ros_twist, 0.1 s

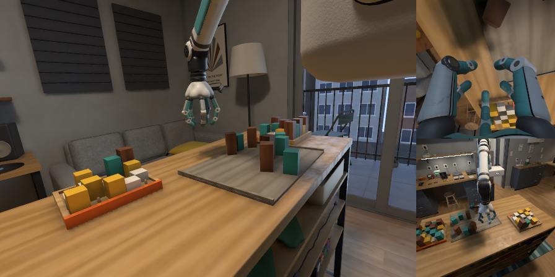R 753 -122 159, 4 0 -100, -49 87 -2, 62, tips 0 -39 146, 37 -12 146, 23 32 146, -23 32 146, -37 -12 147. Base. Camera 122 285 257, 81 -55 -22, -58 -81 -8

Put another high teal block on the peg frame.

twist: {linear: {x: -0.016, y: -0.283, z: -0.016}, angular: {x: 0.04, y: 0.04, z: -0.19}}
gripper: {position: 0.062}
thumb: {thumb_x: 0.000, thumb_y: 0.000, thumb_z: 0.000}
index: {index_x: 0.000, index_y: 0.000, index_z: 0.000}
middle: {middle_x: 0.000, middle_y: 0.000, middle_z: 0.000}
ring: {ring_x: 0.000, ring_y: 0.000, ring_z: 0.000}
little: {little_x: 0.000, little_y: 0.000, little_z: 0.000}
cmd_vel: {linear: {x: 0.000, y: 0.000}, angular: {z: 0.00}}
